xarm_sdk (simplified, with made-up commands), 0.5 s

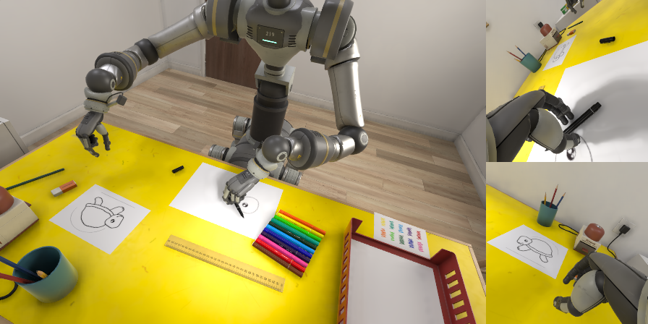R 673 -357 826, 3 24 -97, 99 -14 0, 13, tips 12 21 105, 13 57 105, 5 37 62, -8 34 56, -18 33 50. L 613 65 757, 1 0 -100, -72 69 0, 22, tips 12 -22 105, 20 -57 105, 5 -57 105, -8 -34 55, -18 -33 50. Camera 1059 207 1330, -71 -21 -67, -36 93 9
right.set_servo_cartesian([672.9, -356.5, 825.6, 180.0, -14.0, 82.0])
right.set_gripper_position(141)
right.move_thumb(12.1, 20.9, 104.6)
right.move_index(12.5, 57.0, 105.2)
right.move_middle(5.1, 36.7, 62.3)
right.move_ring(-8.3, 33.8, 55.5)
right.move_little(-17.9, 33.0, 49.7)
left.set_servo_cartesian([613.1, 65.4, 757.3, -180.0, 0.4, -133.6])
left.set_gripper_position(230)
left.move_thumb(12.3, -22.2, 104.6)
left.move_index(19.9, -56.6, 105.1)
left.move_middle(5.2, -56.6, 105.3)
left.move_ring(-8.5, -33.7, 55.3)
left.move_little(-18.2, -32.7, 50.1)

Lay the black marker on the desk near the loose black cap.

right.set_servo_cartesian([672.9, -356.6, 825.6, 180.0, -14.0, 82.0])
right.move_thumb(12.2, 20.7, 104.6)
right.move_index(12.2, 57.2, 105.3)
right.move_middle(5.1, 36.6, 62.4)
right.move_ring(-8.3, 33.8, 55.6)
right.move_little(-17.6, 33.0, 49.8)
left.set_servo_cartesian([613.4, 65.3, 752.4, -180.0, 0.4, -133.6])
left.set_gripper_position(234)
left.move_thumb(12.4, -21.9, 104.6)
left.move_index(20.1, -57.0, 105.2)
left.move_middle(5.2, -56.9, 105.6)
left.move_little(-18.0, -32.7, 50.2)
